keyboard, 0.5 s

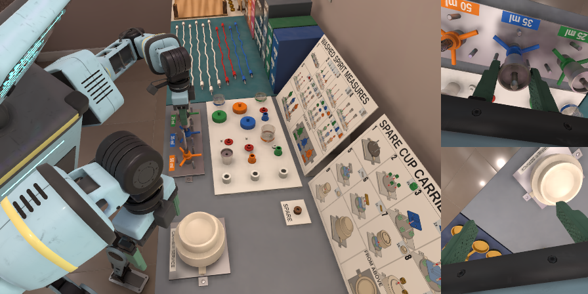R -138 517 279, 0 100 0, 41 0 91, 110. L -149 650 783, -1 100 0, -9 0 100, 40. Base. Camera 755, -3 71 70, 100 4 0

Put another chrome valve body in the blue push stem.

L> f20 s1 x8
